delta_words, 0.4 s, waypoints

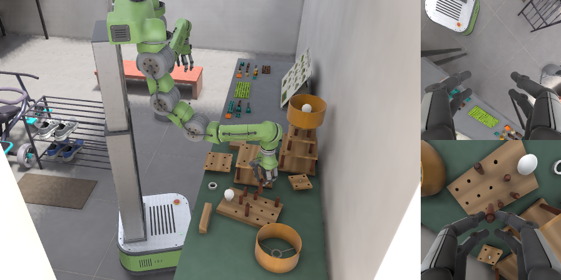R 245 1072 1174, 1 100 0, -56 1 83, 15, tips 18 -16 146, 18 15 146, -18 13 145, -18 -11 145. L -148 963 2071, 0 100 0, -53 0 85, 69, tips 18 43 147, 18 -43 147, -18 -43 146, -18 43 147. Base. Camera 1228, 1 59 81, 100 -1 0

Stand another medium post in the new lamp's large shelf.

R left 15 up 48 away 107 tipleft 1 close 15t500504499i500494498m500496499r500504499 L away 1 tipaway 0 open 1i500500499m500500500r500499499 B500500500
